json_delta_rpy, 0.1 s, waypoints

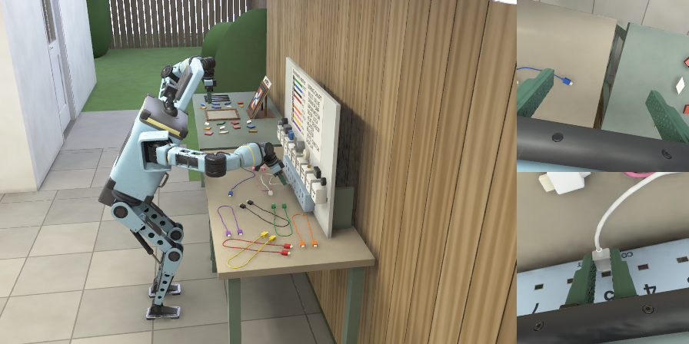R 682 -275 61, 48 1 -88, -3 100 0, 19. L 336 328 338, 0 0 -100, 0 100 0, 110. Base. Camera 254 -2586 1160, 12 91 -41, 99 -13 0

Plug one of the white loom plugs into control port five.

{"right": {"position": {"x": 16.1, "y": -3.6, "z": -2.0}, "rotation": {"roll": 0.0, "pitch": 0.1, "yaw": -0.2}, "grip": 0.00}, "left": {"position": {"x": 0.9, "y": 0.0, "z": -0.1}, "rotation": {"roll": 0.0, "pitch": 0.2, "yaw": 0.0}}, "base": {"forward": 0.4, "left": 0.3, "turn_left": 0.0}}
